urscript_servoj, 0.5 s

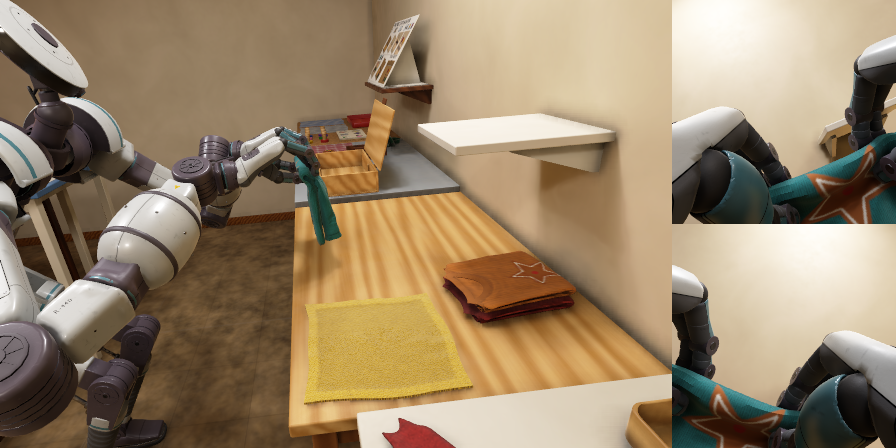R joints 86 53 -52 134 -4 -58 77, 750 -101 236, 77 29 -57, 59 3 81, 5, tips 22 47 152, 29 71 154, 5 73 153. L joints 73 27 -41 134 -13 -71 56, 741 14 231, 79 -22 -57, -59 -3 -81, 5, tips 23 -47 153, 30 -71 154, 6 -74 153. Torso joints 289. Base. Camera 763 -1008 493, 5 92 -40, 99 -8 -7
servoj([1.4934, 0.9240, -0.9019, 2.3457, -0.0647, -1.0105, 1.3486]) # right
rq_move(245) # right
set_thumb([0.022, 0.047, 0.152]) # right
set_index([0.029, 0.071, 0.154]) # right
set_middle([0.005, 0.073, 0.153]) # right
servoj([1.2781, 0.4679, -0.7091, 2.3357, -0.2295, -1.2466, 0.9727]) # left
rq_move(245) # left
set_thumb([0.023, -0.047, 0.153]) # left
set_index([0.030, -0.071, 0.154]) # left
set_middle([0.006, -0.074, 0.153]) # left
set_torso([0.289])
set_base([0.000, 0.000, 0.0000])

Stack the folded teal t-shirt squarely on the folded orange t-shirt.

servoj([1.5525, 0.9020, -0.9026, 2.3142, 0.0243, -1.0203, 1.3136]) # right
rq_move(255) # right
set_thumb([0.022, 0.056, 0.150]) # right
set_index([0.029, 0.064, 0.152]) # right
set_middle([0.006, 0.071, 0.153]) # right
servoj([1.3218, 0.4590, -0.6871, 2.3159, -0.1756, -1.2865, 0.9602]) # left
rq_move(255) # left
set_thumb([0.023, -0.056, 0.150]) # left
set_index([0.030, -0.064, 0.152]) # left
set_middle([0.006, -0.072, 0.153]) # left
set_base([0.000, 0.000, 0.0001])
